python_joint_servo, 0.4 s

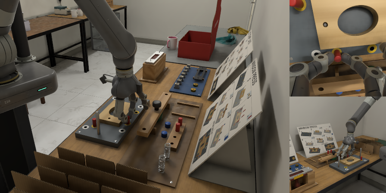R joints -17 26 22 123 -20 36 -65, 410 280 858, -1 7 -100, -19 98 7, 12, tips 0 -19 175, 30 94 176, 0 16 178, -30 94 177. Torso joints 720. Base. Camera 960 -312 1364, -55 69 -46, 78 63 2
arm.servo_j([-0.292, 0.447, 0.386, 2.153, -0.352, 0.631, -1.126])
arm.gripper.move(0.012)
arm.move_thumb(0.000, -0.019, 0.175)
arm.move_index(0.030, 0.094, 0.176)
arm.move_middle(0.000, 0.016, 0.178)
arm.move_ring(-0.030, 0.094, 0.177)
torso.move(0.720)
base.move(0.000, 0.000, 0.000)

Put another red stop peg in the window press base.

arm.servo_j([-0.293, 0.449, 0.385, 2.153, -0.352, 0.630, -1.125])
arm.gripper.move(0.021)
arm.move_thumb(0.000, -0.024, 0.175)
arm.move_index(0.030, 0.098, 0.174)
arm.move_middle(0.000, 0.021, 0.178)
arm.move_ring(-0.030, 0.098, 0.175)
